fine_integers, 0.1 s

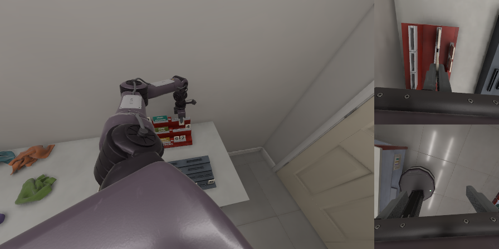R 398 -319 444, 0 0 -100, 0 -100 0, 110. L 408 619 216, 0 0 -100, -41 -91 0, 3. Base. Head 57 46. Camera 99 69 839, 37 58 -73, 84 -55 0
39848,-31941,44403,-31409,-7,29,11000,40753,61947,21594,-30666,6646,-15,293,0,0,0,9937,8106

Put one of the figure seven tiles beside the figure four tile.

39841,-31939,44403,-31398,-8,16,11000,40682,61950,19575,-30668,6648,-16,0,-7,6,0,9923,8107
